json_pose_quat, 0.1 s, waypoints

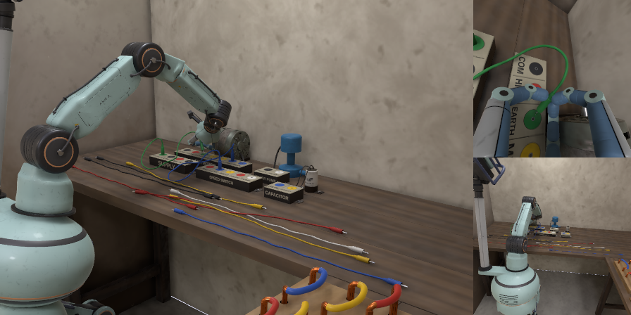R 646 116 66, 36 71 -60, 92 -37 12, 6, tips 0 -15 133, 5 5 131, -8 7 131. Base. Camera -760 -1315 560, 72 64 -26, 66 -75 -1
{"arm": {"position": [0.646, 0.116, 0.066], "rotation": [0.206, -0.726, -0.522, -0.397], "gripper": 0.006, "thumb": [0.000, -0.015, 0.133], "index": [0.005, 0.005, 0.131], "middle": [-0.008, 0.007, 0.131]}, "base": [0.000, 0.000, 0.000]}

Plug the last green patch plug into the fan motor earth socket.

{"arm": {"position": [0.647, 0.119, 0.064], "rotation": [0.207, -0.730, -0.520, -0.393], "gripper": 0.000, "thumb": [0.000, -0.007, 0.128], "index": [-0.001, -0.001, 0.126], "middle": [-0.002, 0.001, 0.126]}}
